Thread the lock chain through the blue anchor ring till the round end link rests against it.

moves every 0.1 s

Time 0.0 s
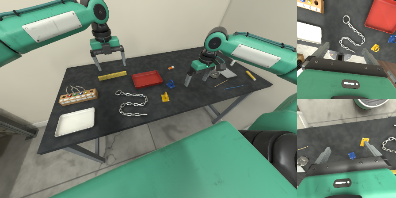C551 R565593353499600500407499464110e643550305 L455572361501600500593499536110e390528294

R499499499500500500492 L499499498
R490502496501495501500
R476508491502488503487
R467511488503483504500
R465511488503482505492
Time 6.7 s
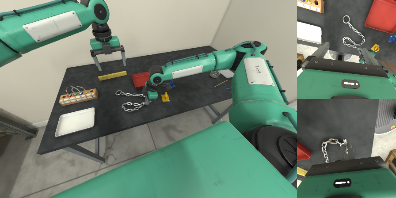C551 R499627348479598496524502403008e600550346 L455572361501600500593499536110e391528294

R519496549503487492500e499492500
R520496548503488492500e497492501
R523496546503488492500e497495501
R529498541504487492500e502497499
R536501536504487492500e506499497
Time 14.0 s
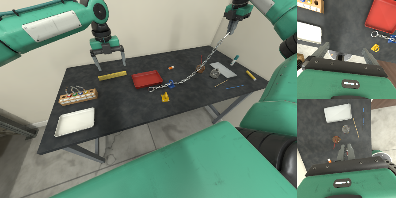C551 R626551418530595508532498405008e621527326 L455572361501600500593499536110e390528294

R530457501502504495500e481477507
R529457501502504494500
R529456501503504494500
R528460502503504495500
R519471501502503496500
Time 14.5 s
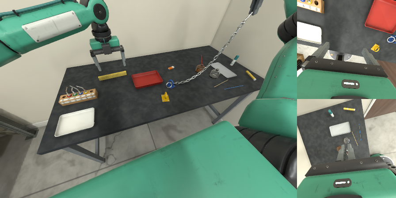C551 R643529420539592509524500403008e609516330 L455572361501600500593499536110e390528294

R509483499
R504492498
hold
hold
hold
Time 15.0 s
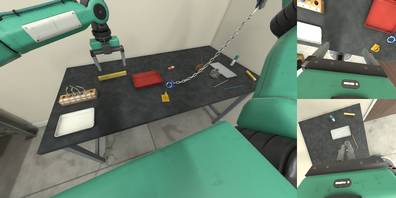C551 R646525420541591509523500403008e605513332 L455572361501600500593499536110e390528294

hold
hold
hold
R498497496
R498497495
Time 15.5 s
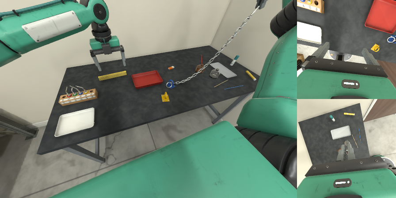C551 R646525420541591509523500403008e605513332 L455572361501600500593499536110e390528294

hold
hold
hold
hold
hold
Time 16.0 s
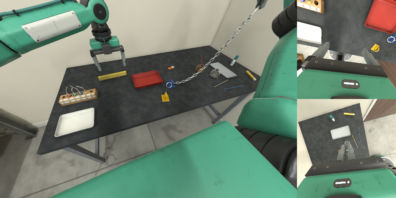C551 R646525420541591509523500403008e606513332 L455572361501600500593499536110e390528294

hold
hold
hold
hold
hold
R482509489500506502500
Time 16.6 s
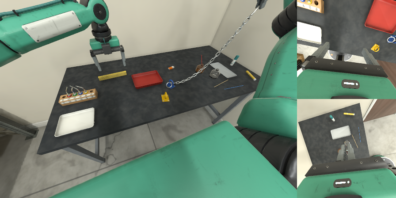C551 R646525420541591509523500403008e606513332 L455572361501600500593499536110e390528294

R465520481500512503500
R460525477500513504500e527516488
R457526477499513506500e518514492
R457526477499514506500e512511495
R457527478499514506500e510507494
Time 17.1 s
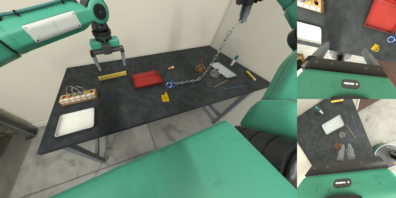C551 R624539410535594501499501400008e620521325 L455572361501600500593499536110e390528294

R460528478499514506500e508505495
R461531478500514506500e509509495
R465534478501514506500e511515495
R468536479501514505500e510517497
R471538479501514505500e510517496
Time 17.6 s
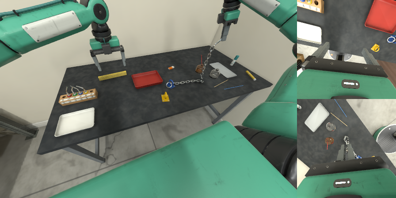C551 R604558399526596494473501404008e627528321 L455572361501600500593499536110e390528294

R473541479501514506500e511518495
R475542479502513506500e511517494
R476543478502514505500
R478544478502514505500
R480545478502514505500
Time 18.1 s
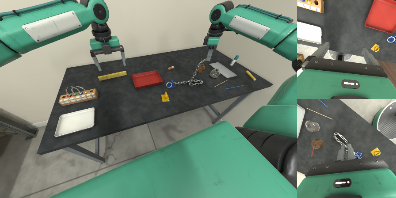C551 R591582388515599492449501414008e634538316 L455572361501600500593499536110e390528294

R482545478502514505500
R484545477503513505500
R487545477504513504500
R490546477504514504500
R491545477503514504500
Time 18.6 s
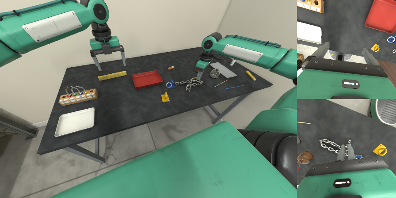C551 R583608376506600495428501430008e640548309 L455572361501600500593499536110e390528294

R492545477503513504500
R494543478503511503500
R498540478503510502500
R503533479502506502500
R508526481
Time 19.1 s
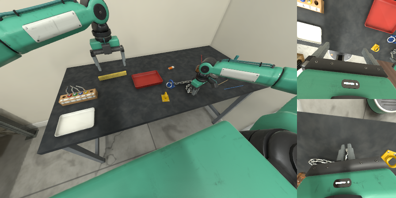C551 R581631364500600500416500446009e645555302 L455572361501600500593499536110e391528294

R508518486
R504510492
R501503496
hold
hold
hold
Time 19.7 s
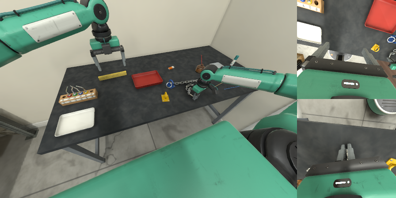C551 R583636360500600500416499446008e647556298 L455572361501600500593499536110e390528294

hold
R500498500
R500498501
R500499500
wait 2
R500499499500500500521
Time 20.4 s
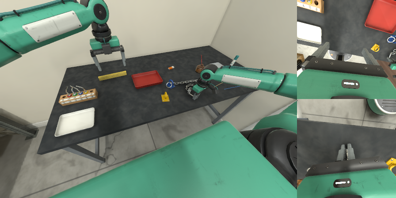C551 R583636361500600500416499445008e647556299 L455572361501600500593499536110e390528294

hold
hold
hold
R499497499500500500516
R499481499
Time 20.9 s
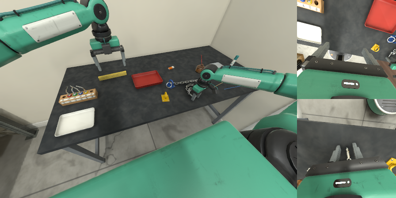C551 R583636361500600499416499445046e647556299 L455572361501600500593499536110e390528294

R500461499500500500512
R500451498
R499450498500500499512
R499450498
R500452498500500500500
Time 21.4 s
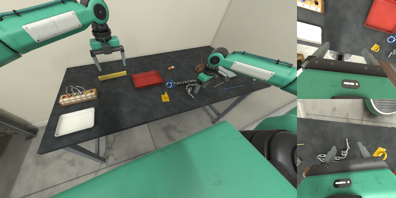C551 R583612361500600500416500446070e648556296 L455572361501600500593499536110e390528294

R500467499
R500488499
hold
R499499499
hold
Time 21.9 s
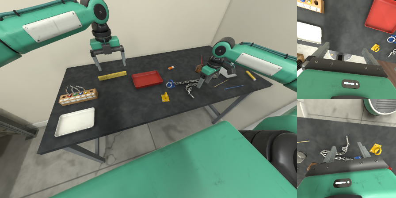C551 R583604361500600500416500446070e648556296 L455572361501600500593499536110e390528294

hold
hold
hold
hold
hold
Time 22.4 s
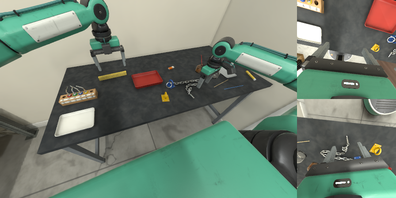C551 R583604361500600500416500446070e648556296 L455572361501600500593499536110e390528294

hold
hold
hold
hold
hold
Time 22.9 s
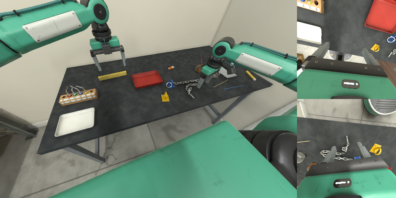C551 R583604361500600500416500446070e648556296 L455572361501600500593499536110e390528294

done
